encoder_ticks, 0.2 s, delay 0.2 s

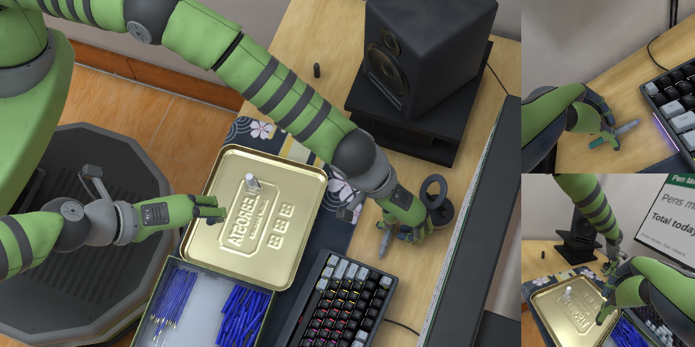R joints 25 33 47 128 45 -20 -73, 568 -28 178, 12 27 -96, 86 46 24, 30, tips 15 18 147, 23 64 144, 6 64 144. L joints -11 72 -13 51 -20 30 20, 868 124 15, -10 0 -100, -100 0 10, 25, tips 15 -20 147, 23 -60 143, 6 -60 143. Torso joints 414. Camera 939 -325 1309, -24 33 -91, 92 38 -11
2329,2420,2579,3503,2559,1820,1213,30,15,18,147,23,64,144,6,64,144,1918,2866,1898,2629,1816,2387,2279,25,15,-20,147,23,-60,143,6,-60,143,414

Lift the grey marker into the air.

2328,2419,2578,3502,2561,1821,1212,30,15,18,147,23,64,144,6,63,144,1910,2853,1890,2665,1814,2371,2289,9,15,-34,147,22,-54,141,6,-56,142,413
